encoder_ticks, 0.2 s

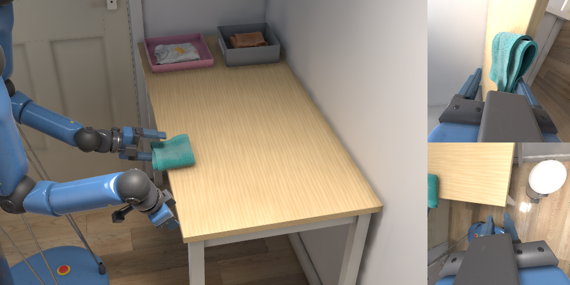R joints 26 -4 117 28 -99 -33, 448 -279 81, 37 33 -87, 31 -93 -22, 23. L joints -33 -21 98 -81 -33 -1, 467 103 33, 96 0 -27, -27 0 -96, 74. Torso joints 667. Base. Camera 349 -1309 1093, 16 79 -60, 98 -21 0
2341,1999,3378,2364,919,1672,23,1667,1808,3168,1130,1675,2041,74,667,0,0,2048

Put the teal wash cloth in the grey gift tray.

2341,1999,3379,2364,918,1672,23,1685,1812,3212,1309,1669,1859,74,667,0,0,2048
